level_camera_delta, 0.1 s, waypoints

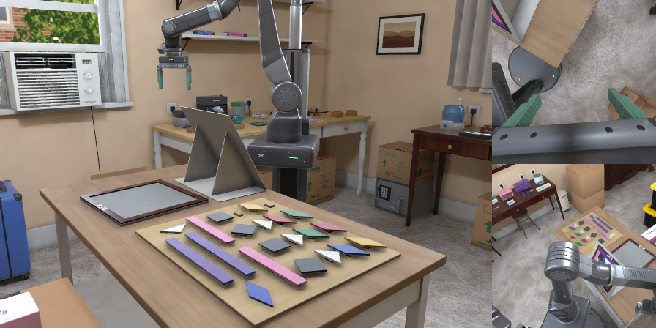R -289 113 1711, 0 100 0, -97 0 25, 110. Base. Camera 428, 0 25 97, 100 0 0

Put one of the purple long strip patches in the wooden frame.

R500500500 B508521478
